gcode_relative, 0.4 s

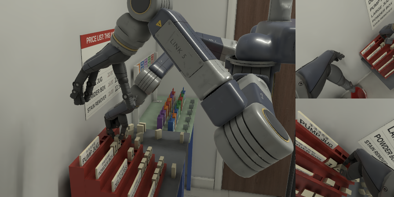R 513 129 179, 2 -11 -99, 99 16 0, 3, tips 15 34 125, 16 58 126, 7 45 64, -10 42 57, -22 41 52. L 373 418 411, 0 0 -100, -100 0 0, 96, tips 15 12 123, 21 -106 124, 4 -106 125, -13 -107 122, -28 -104 102. Base. Camera 44 961 610, 37 -88 -30, -92 -39 0

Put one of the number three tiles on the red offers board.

T1 G91 G1 X0.2 Y-1.1 Z-4.4 A-2.2 B-0.4 C0.2 S0.0
T2 G91 G1 X-0.1 Y-0.3 Z0.1
